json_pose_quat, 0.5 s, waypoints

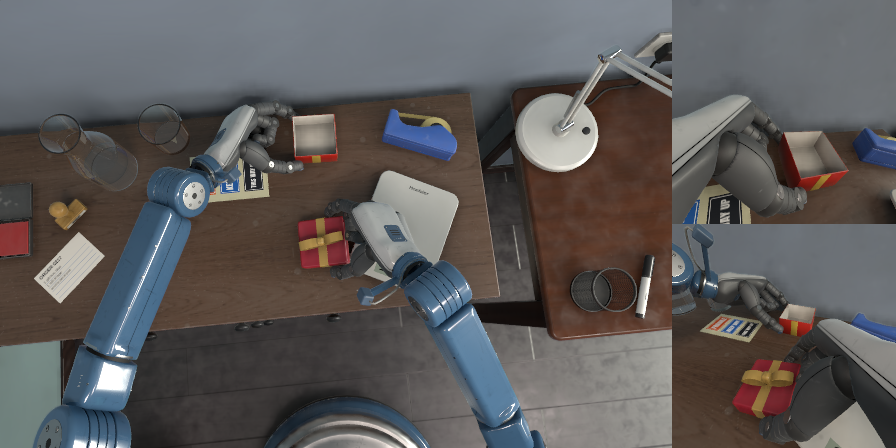R 719 -120 38, 7 55 -83, 99 -12 0, 65, tips 21 8 177, 21 128 179, 9 62 105, -14 57 93, -30 55 84. L 943 -82 26, -10 -75 -66, -99 14 0, 54, tips 21 -16 176, 22 -119 178, 9 -63 89, -15 -60 80, -31 -59 72. Camera 587 -93 1069, 16 -4 -99, -22 -98 0
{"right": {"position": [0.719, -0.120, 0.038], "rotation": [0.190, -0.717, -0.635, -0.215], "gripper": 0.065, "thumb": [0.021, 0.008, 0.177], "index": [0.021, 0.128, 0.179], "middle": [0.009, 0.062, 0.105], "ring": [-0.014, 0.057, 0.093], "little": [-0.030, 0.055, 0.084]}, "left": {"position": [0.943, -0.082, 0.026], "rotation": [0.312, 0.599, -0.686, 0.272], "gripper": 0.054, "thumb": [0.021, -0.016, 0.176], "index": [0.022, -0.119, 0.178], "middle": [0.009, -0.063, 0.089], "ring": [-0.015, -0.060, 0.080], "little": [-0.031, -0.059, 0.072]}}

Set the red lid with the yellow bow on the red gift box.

{"right": {"gripper": 0.059, "thumb": [0.021, 0.013, 0.177], "index": [0.021, 0.125, 0.179], "middle": [0.009, 0.061, 0.105], "ring": [-0.014, 0.057, 0.094], "little": [-0.030, 0.055, 0.085]}, "left": {"position": [0.943, -0.083, 0.026], "gripper": 0.038, "thumb": [0.022, -0.027, 0.176], "index": [0.022, -0.108, 0.178], "middle": [0.009, -0.064, 0.089], "ring": [-0.015, -0.060, 0.079], "little": [-0.030, -0.059, 0.073]}}
